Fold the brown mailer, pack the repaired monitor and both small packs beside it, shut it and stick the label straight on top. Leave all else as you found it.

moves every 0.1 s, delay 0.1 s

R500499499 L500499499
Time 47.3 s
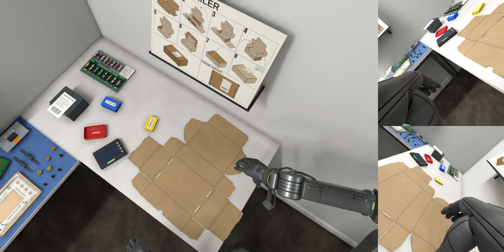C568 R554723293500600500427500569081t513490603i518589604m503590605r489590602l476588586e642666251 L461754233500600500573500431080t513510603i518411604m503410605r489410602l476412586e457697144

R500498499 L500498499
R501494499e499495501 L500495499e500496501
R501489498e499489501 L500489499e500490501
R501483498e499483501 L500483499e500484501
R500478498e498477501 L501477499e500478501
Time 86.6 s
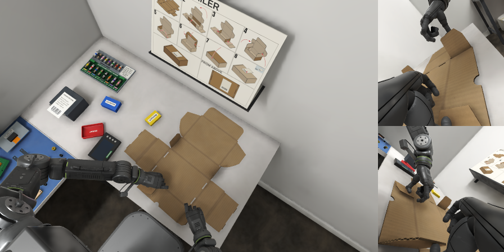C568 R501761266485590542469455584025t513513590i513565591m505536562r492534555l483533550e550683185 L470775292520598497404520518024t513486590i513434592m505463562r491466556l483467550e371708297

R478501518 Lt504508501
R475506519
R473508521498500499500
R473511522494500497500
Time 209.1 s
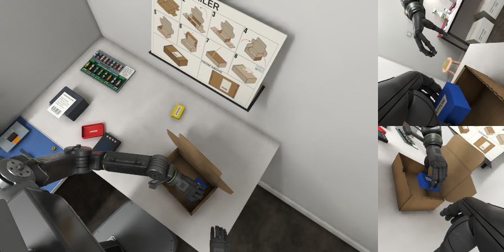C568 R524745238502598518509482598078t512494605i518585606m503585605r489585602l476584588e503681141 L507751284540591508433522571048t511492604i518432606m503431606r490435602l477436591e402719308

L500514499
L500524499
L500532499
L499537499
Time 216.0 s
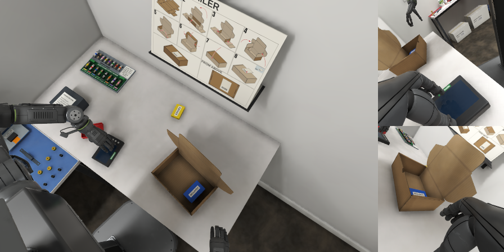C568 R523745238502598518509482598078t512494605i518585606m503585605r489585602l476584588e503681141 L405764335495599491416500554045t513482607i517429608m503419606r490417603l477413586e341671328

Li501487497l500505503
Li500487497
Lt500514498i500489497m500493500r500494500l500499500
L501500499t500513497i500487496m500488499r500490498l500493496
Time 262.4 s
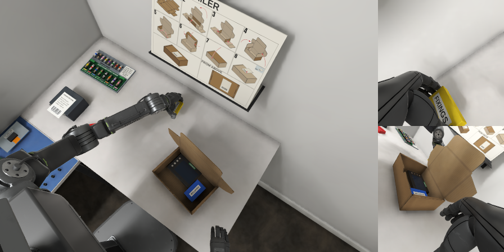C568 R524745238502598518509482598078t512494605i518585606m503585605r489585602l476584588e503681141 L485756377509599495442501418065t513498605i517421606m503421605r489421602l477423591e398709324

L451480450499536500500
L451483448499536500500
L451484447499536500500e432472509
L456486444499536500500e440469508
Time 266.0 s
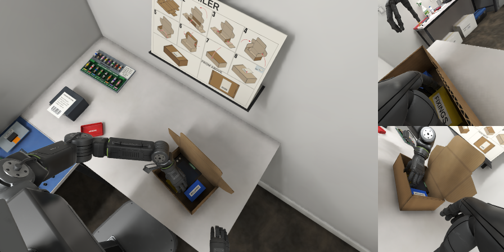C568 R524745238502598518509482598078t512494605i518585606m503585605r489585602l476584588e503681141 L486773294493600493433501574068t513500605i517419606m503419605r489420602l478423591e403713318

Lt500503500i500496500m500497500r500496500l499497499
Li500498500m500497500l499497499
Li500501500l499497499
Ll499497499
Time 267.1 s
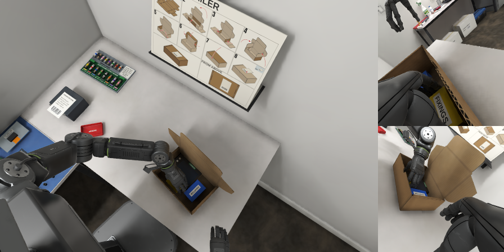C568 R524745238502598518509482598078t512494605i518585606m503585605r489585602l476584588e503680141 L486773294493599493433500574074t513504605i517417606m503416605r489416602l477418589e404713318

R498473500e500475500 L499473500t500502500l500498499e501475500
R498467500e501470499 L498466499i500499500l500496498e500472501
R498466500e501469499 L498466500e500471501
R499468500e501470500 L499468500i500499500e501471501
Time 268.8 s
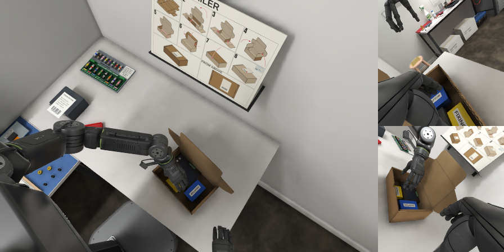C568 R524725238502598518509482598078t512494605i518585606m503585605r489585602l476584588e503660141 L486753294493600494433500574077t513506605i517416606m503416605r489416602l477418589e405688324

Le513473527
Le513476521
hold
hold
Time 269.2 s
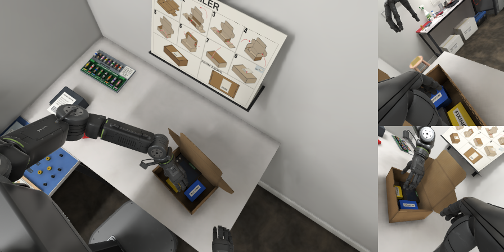C568 R524725238502598518509482598078t512494605i518585606m503585605r489585602l476584588e503660141 L486753294493600493433500574077t513506605i517416606m503416605r489416602l477418589e409680331

hold
hold
hold
R506498509502505507500t500504500i500499500m500496500r500497500l500497501 L495484504494491500500
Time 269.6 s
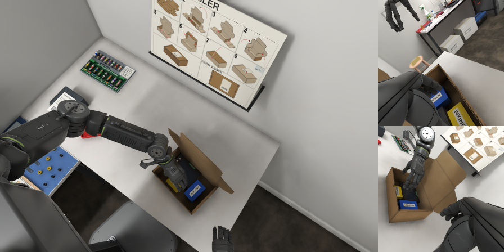C568 R524725238502598518509482598078t512494605i518585606m503585605r489585602l476584588e503660141 L486753294492599493433500574077t513506605i517416606m503416605r489416602l477418589e409680331

R514498518504509515500t500509500i500494500m500490500r500491500l501492503 L492469509488482500500t500497500i500502500m500503500r500503500l500503501
R521498526506513521500t500511500i500491499m500488500r500489500l501491503 L486459516483475500500t500492500i500507500m500508500r500508500l500508503
R523497529506514523500t500510500i500491499m500488500r500489500l500497501 L481458522481472500500t500489500i500511500m500512500r500512500l500512502
R524497530507514524500t500511499i500491499m500488500r500489500l500496501 L477460526481471501500t500489500i500510500m500512500r500512500l499512501
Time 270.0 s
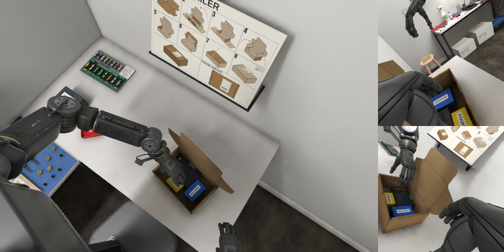C568 R529724245485596523524481595057t513505605i517575605m503573605r489574602l477576591e507665146 L483742298496597477418510556063t513499605i517423606m503423605r489423602l478427592e398677336

R523497530507514524500t500511500i500488500m500488500r500489500l500491501 L474462529481471501500t500490500i500510500m500512500r500512500l499510500
R523497530507515524500t500511500i500487500m500488500r500488500l500486501 L473465532481471500500t500489500i500510500m500512500r500512500l499509499
R523498530507515524500t500510500i500488500m500495500r500495500l500487500 L473468535481470500500t500490500i500510500m500512500r500512500l500504500e450479507
R522499530507515523500t500503500i500495500m500496500r500494500l500495500 L476472539481470500500t500490500i500510500m500505500r500505500l500504500
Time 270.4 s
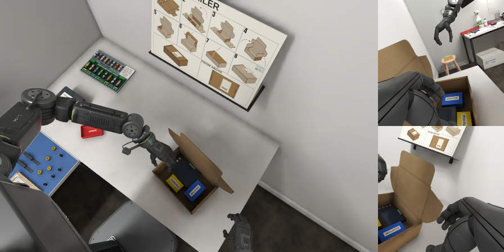C568 R537723255465587535544483588030t513517605i517561605m503559605r489561603l477563592e509674155 L475731307506590458404517524037t513486605i517435606m503438605r489438602l477439592e381672339

R521500531507515523500t500503500i500496500l500496500 L479476543480470500500t500497500m500505500r500504500
R520501531507515523500i500499500 L482482546480470500500t500496500
R518502532506515524500t500507498i500496499m500497499 L485487549481470500500t500497499i500504499
R516503533506515524500t500501500i500499500m500499500 L489493551481470500500t500491498i500505498m500503499
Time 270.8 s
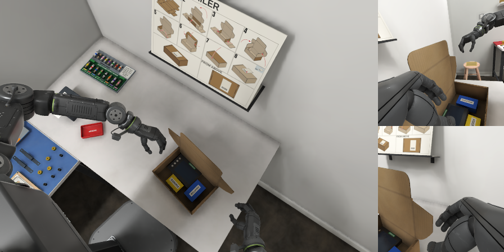C568 R543723266450572548562490578024t513521604i517558605m503557605r489558603l477560592e510682166 L470724321522579443402518487025t513480605i517442606m503442605r489442602l477440592e369667339

R513503532506514522500m501500500 L493497552481471501500t500499500i501500500m500500499
R508503523505510516500t500498501 L498501551481471501500i500498500m500499500
Ri500501500m500501500 L504502550482470500500
L514504543482470500500t500501500i500499500
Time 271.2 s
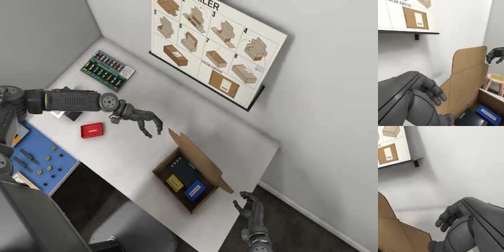C568 R547724275443558558572500570024t512521605i517557605m504557605r489558603l477560592e510687175 L470723338541567438412510453024t513479605i517443605m503442605r489442602l477440592e366668337

L522505534483472500500
L520503521488480500500
L513502510493488500500
L506500504
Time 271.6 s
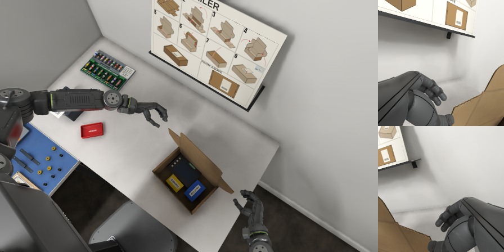C568 R547724275443557559572500569024t513521605i517558605m503558605r489558603l477560592e509687175 L477724347556557440426501432024t513479604i518442605m503442605r489442602l477440592e370670337

hold
hold
hold
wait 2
L500499498
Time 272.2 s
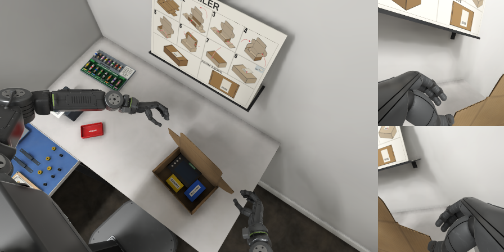C568 R547724275443557559572500569024t513521605i517558605m503558605r489558603l477560592e509687175 L477724348557557441428500431024t513479604i518442605m503442605r489442602l477440592e370670337

hold
hold
hold
R492504506t500504500i500498500m500498500r500496500l500497500 L506504492t500497500i500502500m500503500r500503500l500503500
R485510514i500496500m500496500l500496500 L513510485i500501500m500501500r500504500l500504500
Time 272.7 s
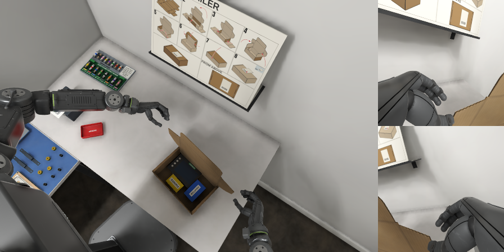C568 R547724275443557559572500569024t513521605i517558605m503558605r489558603l477560592e509687175 L477724347557557441428500431024t513479604i518442605m503442605r489442602l477441592e371670337

R480514519t500503499i500499500m500499500 L518514479t501489497i500505499m500503499
R479515520t501510497i500496499m500498499r500496500l500495500 L519515479t500497500i500504500m500504500r500504500l500504500
R484511514t500505500i500496500m500496500r500494500 L514511484t500498500m500505500r500505500l500506500
Rt500502501r500494500l500495500 Lt499501502i500503501r500505500l500506500
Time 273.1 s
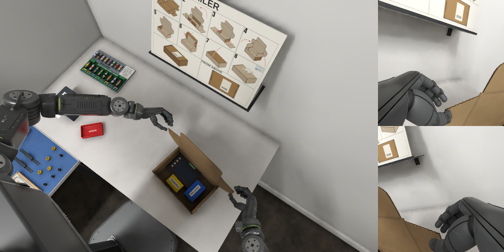C568 R541729281443557559572500569014t513528603i517554605m503555605r489553603l477554592e507690179 L483729341557557441428500431013t513472603i518447605m503446605r489447602l477445592e376674336

Rt499500502i500497501m500496501r500494500l500495500 Lt499498501i500504500m500505500r500505500l500506500
Rt500503500i500496500m500495500r500494500l500495500 Lt500497500i500505500m500505500r500505500l500506500
R499499500t500505500i500495500m500495500r500494499l500495500 L500499498t500495500i500506500m500505500r500505500l500506500
Rt500506500i500495500m500495500l500495500 Lt500495500i500505500m500505500r500506500
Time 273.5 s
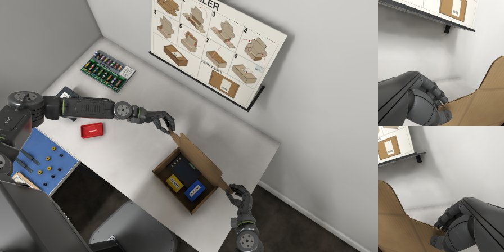C568 R539730282443557559572500569007t513530605i517550605m503549605r489546603l477548592e507691179 L484730340557557441428500431007t513471605i518451605m503452605r489453602l477453592e376674336

Ri500495500m500495500r501498499l500496500 Lt500495500i500506500m500505500
Rt500500499i500495500m500495500 Lm500505500r500501500
Rt501509497i500497499m500498499r501498499l500497500 Lt501489496i499505498m500501499r501503499l500502500
Rt502519492i500493496m501497497l500498500 L499500499t502479491i499509495m500503497r501504498
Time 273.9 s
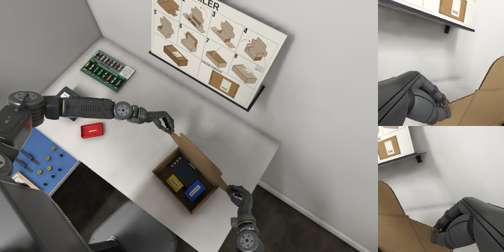C568 R539729282443557559572500569001t513531605i518545606m503544606r490544602l477544592e507691179 L484729340557557441428500431000t513469605i518456606m503456606r489456603l477456592e376674336

Rt504529486i499489494m501495496r500497499 Lt504473486i499512493m501505496
Ri499488494 Lt503475487i499513493r501505498
Rt503525488i499487494m500493497r501496498 Lt503475488i498515494m501507497l500502500
Rr501495498 Lt502476488i498515493
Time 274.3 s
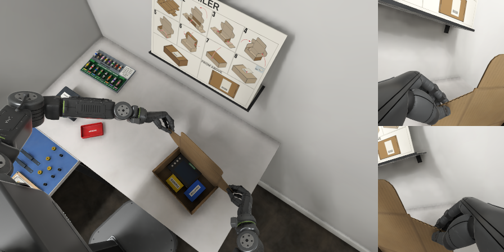C568 R539730282443557559572500569000t513535604i518545605m504545605r489544602l477542592e507691179 L484730340557557441428500431000t513465604i517455605m504455605r490457603l477458592e376674336

hold
R499499498500501500500r500496498
R496500496500506500500 L497499497
R492501492500512500500 L495500495501500499500
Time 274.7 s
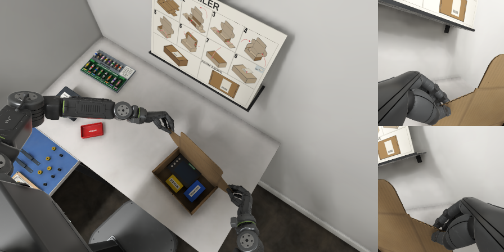C568 R539730282444557559573500569000t513534604i520545605m503545605r489544602l477542592e506691179 L484730340557557441428500431000t514466604i520456605m504456605r490457602l477460592e376674336

R488501490500516499500 L493500494
R485501489501518499500 L493500493502500499500
R480502488502521499500 L494500494501500499500
R475502488502524500500 L496500496
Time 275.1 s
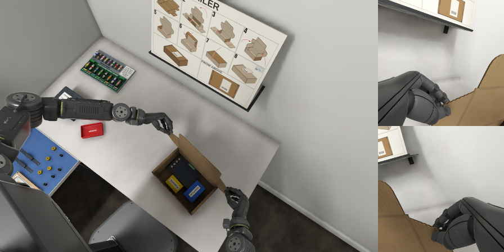C568 R536730280455558568583499555000t514534604i520544605m503545605r489545602l477542592e500692172 L483730338557557442428502431000t514466604i520456605m504456605r490457603l477460592e374674335

R473503489502525500500
R473504491501526500500t502519491i497489495m501495497r501496498
R474504495500524500500t501507498i499497499m500498499r500499500
R475504499500522501500t500499500i500500499m500501500r500502501l500501500e418514529
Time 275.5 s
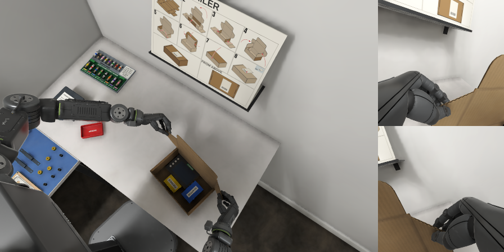C568 R529730277475556579595497531000t514535604i520545605m503544605r489543601l477542592e472701175 L481730338558557442428503431000t513466604i520456605m504456605r490457603l477460592e373675335

R477503501499515502500t499498500i500501500m500502501r500503501l500502500e444506521
R479502503498508502500t499500500i500498500m500501501r500502500l500501500e469501510
R481501505498501502500t500500499i500499500m500501500r500502500l500501500e493499499
R483500506499495501500t500498500i500501500m500503500r500503500l500502500e511498490
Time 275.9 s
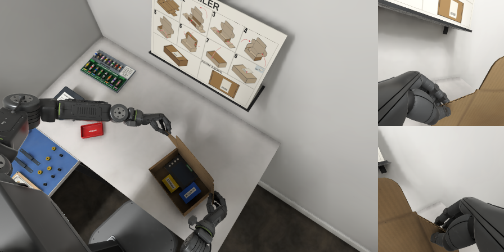C568 R522731278487557581599499516002t513532605i521547606m503547606r489546602l477544592e458703179 L482730338558557442428503431000t513466604i520457605m504456605r490456603l477460592e374675335

R485499507500489500500t500491500i501509499m500509500r500510500l500514500e527497485 L500500498
R487499508500485500500t499496500i499504499m500503499r500503500l500508500e540495482 Lt503475488r501506497
R491499508500483500500t499493500i498509499m500506500r500506500l501511499
R495500507500482500500t499491500i498510500m500508500r500509500l501508500
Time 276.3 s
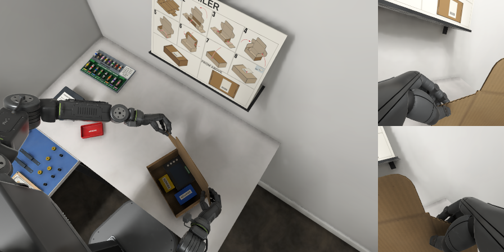C568 R517731280478558579596500527013t513527605i521553605m503553605r489552602l477553592e468702174 L482730337558557442427503431000t513466604i520457605m504456605r490456603l477460592e374675335

R499499504500481500500i498508501m500510500r500508500l500508500 L501500500
R503499500499481500500t500494500m500506500r500506500l499506500 L502500502
R510499492495479495500m500502500 L504500503499500501500e507496505
R517498485491478490500 L505499505
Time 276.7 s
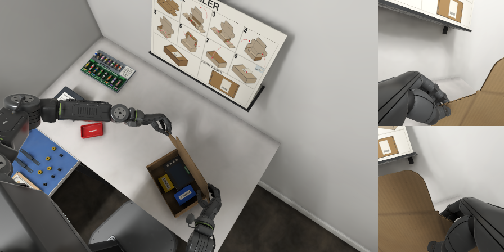C568 R516731282462558572588499547030t512519605i518561606m503562605r489560602l477562592e489696169 L482730338558557442427503431000t514466604i520457605m504456605r490456603l477460592e374675335

R525497483487477485500m500499500 L505499505
R531496484485477483500t500501500i499498500m500498500r501499500l500499500 L505500504499500501500
R535495484486477482500
R537495484489479483500t500503500i500496500m500497500r500497500l500497500 L501500501
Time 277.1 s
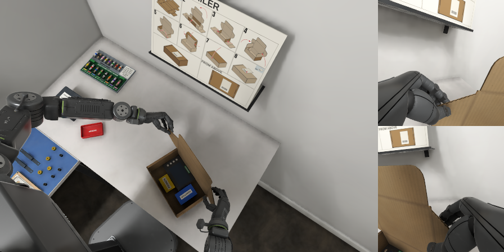C568 R524731277457573552573495568029t513519605i518560606m503560605r489560602l477563592e512681167 L484730339557557441427501431000t514466604i520457605m504456605r490456603l477460592e377674336

R539496490494486487500t500504499i500497499m500499499r500496500l500496500
R537497500t501511497i500494498m500497499r500494500l500493500 L499500499500498500500
R527498514499497497500t501518495i500491498m500496499 L496500495500493500500
R512499524t502519494i500491498m500495499 L493500491500488500500
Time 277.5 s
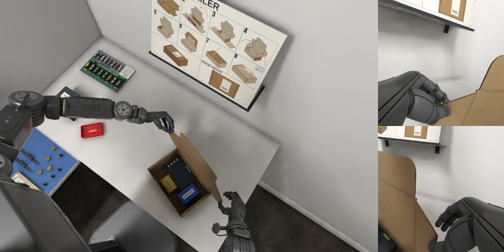C568 R536730274460582540561491579019t513525603i518555604m503558605r490555602l477557592e522673171 L484730340557557441428501431000t514466604i520456605m504456605r490457602l477460592e376673337

R490500522501504501500i500493498m500495499r500498500l500498500 L490500488500484499500
R470502514502509502500t499487504i500506502m500501501r500503500l500503500 L487500486501482499500
R459503507502515502500t498483505i500507502 L485501481501479498500
R460504503502518501500t498481505i500508502 L484503476501476498500
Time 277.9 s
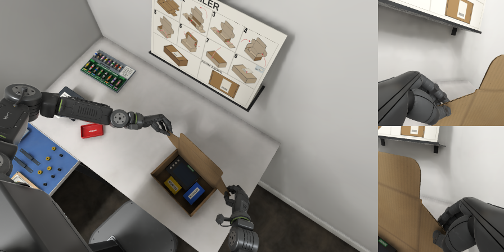C568 R533731281461582542564492576010t514531602i518553605m503554604r490555602l477556592e517679173 L482730337567557452441502419000t514466604i520456605m504456605r490457602l477460592e375667340

R473502501501515500500t499494501 L487504474500475499500
R487501499501510500500t500501500 L491504474499475500500t502480491i497512494m500505497r500505498
Ri500499500 L496504475499476500500t501493498i499503499m500502499r500502499
R499500500i500498500 L500504476499479501500t500501500i500499500m500500499r500501500l500499500
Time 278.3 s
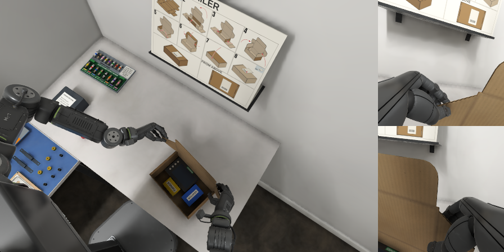C568 R525731281467581549575491566025t512521605i518560606m503556605r490557602l477558592e507688172 L478730330578556473465503406000t513467604i522458605m504456605r490455603l477460592e374671337

Ri500497500 L502503477499485502500t500501500i498497500m500499500r501500499l500498500
L503501478498492502500t500499500i500499500m500501500r501502499l500499500
Ri500498499 L505500480498500502500t500498499i500498500m500499500r501502499l500499500
L506499482499505501500t500500499i500497500m500498500r500500499l500497500
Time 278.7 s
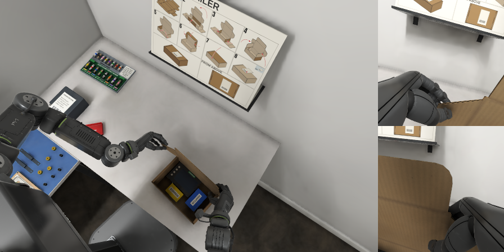C568 R525732282467581549576491565022t512522605i518557606m503556605r490557602l477558592e506688172 L479731323581557484480502402003t513471605i520456605m504454605r490452603l477458592e377676335

L508499484499511500500t500506499i500491501m500491500r500494499l499487501
L508499486499515500500t500502499i499496501m500496500r500496499l500492500
L508499490500517500500t500506500i499493501m500493500r500492499l499489500
L507499494500518500500t499509500i498490500m500491500r500491499l501489499
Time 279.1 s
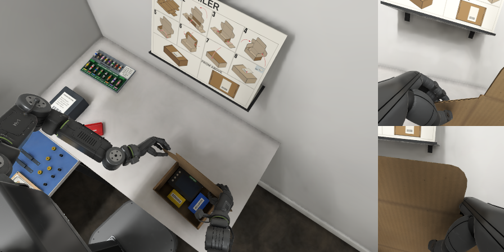C568 R525732282467581549576491565021t512522605i518556605m503556605r490557602l477558592e506688172 L481731318578557474468500405012t513473604i520449606m504448605r490447603l477449593e378675336

L505499499500518500500r499491499
R500499499500499500500t500498499i500503500m500503500r500502500l500503500 L501499503501519501500r499495500l501493499
R507498501499493499500t500492499i500508500m500508500r500508500l500508500 L493498509505521505500t500502500l500496500
R515497502497487497500t500487500i500514500m500513500r500513500l500513500 L487498516510522509500i499499500l500498500
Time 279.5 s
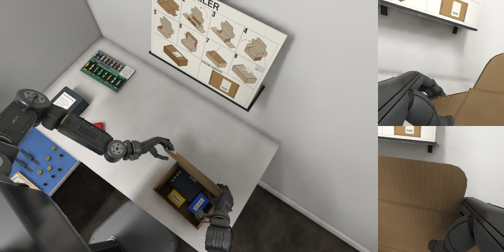C568 R525732282467581549575491566023t512521604i518557605m503558605r490558602l477560592e508687172 L483731317571558459449501414029t512482604i518440605m504440605r489438602l477438592e378671339

R523495504496482496500t500484500i500516500m500515500r500512500l500514500 L485496524515523512500m499500500
R529495505496481496500m500511500r500511500 L487496530518524514500t500502500i500498500m499498500r500498500l500498500e511453526
R537494505499488498500i500506500 L488494535519523513500t500504500i500496500m500496500r500497500l500496500e515450525
R540494505501496501500l500502499 L490494540518520510500t500503500i500498500m500497500r500498500l500498500e516453521
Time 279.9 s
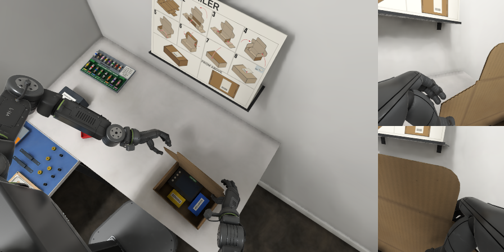C568 R532731283461584539561492579055t512506604i518574605m503573605r490572603l477575592e522677177 L478731324551573454428506430031t512483604i518439605m503439605r489437602l477436592e380658346

R531495503 L498495542513514506500t500507500i500493500m500493500r500494500l500494500e517467514
L509497542t500502500i500498500m500498500r500498500l500498500e521481509
L523498532t500507500i500493500m500494500r500493500l500493500
R501499500 L532498520501501501500t500508500i500492500m500492500r500492500l500493499
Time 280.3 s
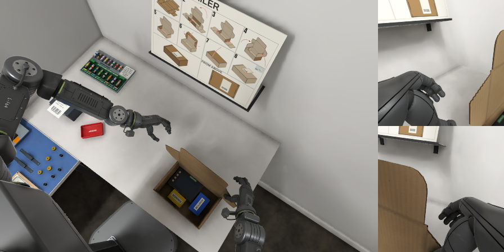C568 R541730284460583539560492580058t513504604i518575605m503574605r490575603l477574592e525674179 L478730338539582458418510443042t512488604i518433606m503433605r489433602l477431592e386649350

L527498509
L516499503
Ll500499500
hold
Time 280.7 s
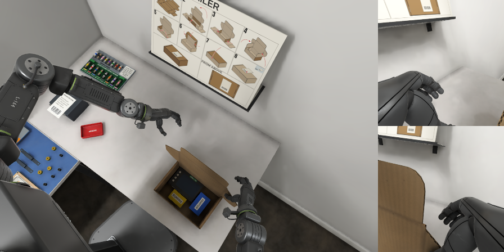C568 R542730284460583539560492579058t513504604i518575605m503574605r490575603l477574592e525674180 L486730342538582458418509444057t512495604i518426606m503425605r489425602l477424591e393649350

hold
hold
Ll500499500
R499499498501500501500t500504500i500496500m500497500r500498500l500499500 L499499498t500496500i500502500m500503500r500503500l500504500
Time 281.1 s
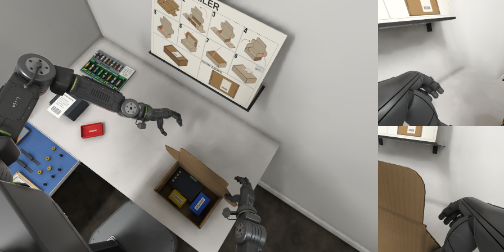C568 R541730284460583539560491579058t513504604i518575605m503574605r490575603l477574592e525674180 L486730342538582458418509443058t512496604i518426606m503425605r489425602l477424591e393649350

R497493492502500504500t500510500i500491500m500492500r500492500l500494500 L492497494496497498500t500491500i500508500m500508500r500509500l500510500
R494487485503501508500t500501500i500487500m500488500r500489500l499491499 L484495489493494496500t500488500i500511500m500512500r500512500l500513500
R493479483504501510500i500488500m500488500r500489500l499493499 L477494485490492494500t500488500i500511500m500512500r500512500l500511500
R493474485505500512500t499500500i500491500m500491500r500491500l499496499 L475492483489491493500t500497500i500505500m500505500r500505500l500503500
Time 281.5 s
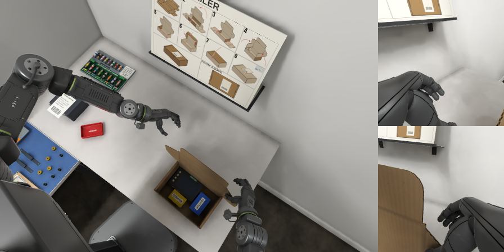C568 R541727282456580541561493579043t513509604i518564605m503565605r490566603l477565592e525672176 L484729340542580456420508440040t512487604i518434606m503434606r489435602l477435591e387651350

R493471490505500512500t500511500i500499500m500501500r500496500l500497500 L474492483488491493500t501494499i500504499m500502499r500505500l500503500
R493471496505500513500t500503500i500499500m500498500r500498500l500498500 L475492483488490493500t500501500i500503500m500503500r500502500l500502500
R488476504505500513500t500505500i500497500m500496500r500496500l500495500 L475492483488490493500t500497500i500504500m500504500r500503500
R484482511505500513500t500505500 L478492483488491493500t500499500i500501500m500501500
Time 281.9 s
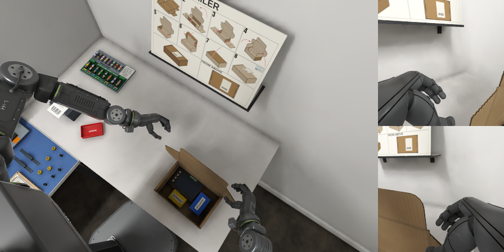C568 R538718279446571546562497578035t512513604i518560605m503561605r490560603l477562592e525669172 L476726334552570451428505431030t513482604i518440605m503439605r489441602l477439592e375655346

R480488516505500513500 L490493487488491493500t501487498i500506499m500503499
R480493518505501512500t500506500 L503496492489491494500t500499500i500501500m500501500
R485496514t500505500l500499500 L508498496492493495500t500496500i500503500m500502500
R492498508502501505500t500505500 Lt499504501i500499500
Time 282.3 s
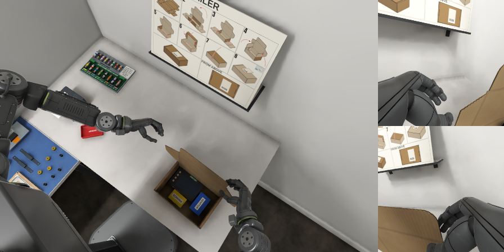C568 R532714284437560550562501578025t512518605i518556605m503556605r490556603l477558592e524672175 L474724330562560449436501424021t513476604i518443605m503442605r489442602l477440592e370659343

R496499503501500502500t501508498i500495499m500497499 Li500499500
Rt500502500i500499500m500499500
Lt500501500
hold
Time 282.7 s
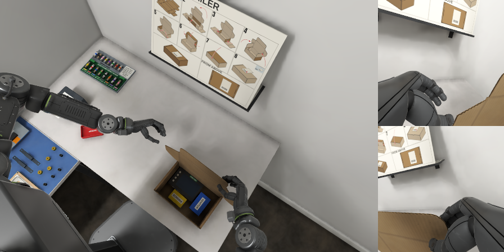C568 R531714286436557550563502578017t513524604i518554605m503554605r490556603l477558592e524673175 L475724330564557449437500422023t512479604i518442605m503443605r489442602l477440592e370660343

Ri500501500m500501500
Ri500501500 L501501499t500497500i500502500m500502500r500503500l500503500
L507505493i500501500m500501500r500504500l500504500
R499500498t500503500i500498500m500497500r500496500l500497500 L514510486t501487497i500506499m500503499
